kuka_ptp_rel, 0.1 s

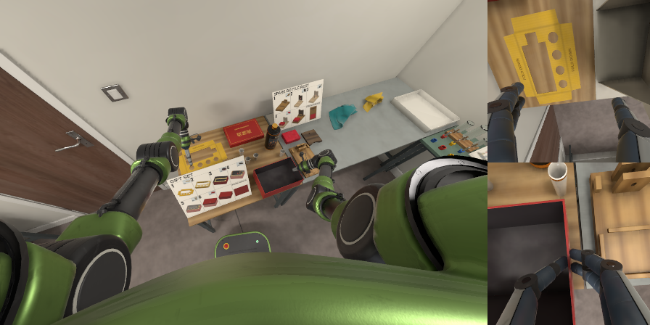R joints 36 20 50 38 -93 27, 517 -412 869, 33 8 -94, 23 -97 0, 0, tips 0 -7 146, 12 9 147, -12 9 147. L joints 1 50 24 0 -114 -1, 642 227 1009, 0 0 -100, -100 0 0, 126, tips 0 75 145, 12 -74 147, -12 -74 147. Torso joints 836. Base. Camera 100 -10 1823, 47 -6 -88, -13 -99 0

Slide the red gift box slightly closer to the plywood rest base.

R: SET_index({index_x 0.0, index_y -1.3, index_z 0.1})
R: SET_middle({middle_x 0.0, middle_y -1.3, middle_z 0.1})
L: PTP_REL {A1 0.00, A2 -0.03, A3 0.06, A4 0.00, A5 -0.02, A6 0.00}
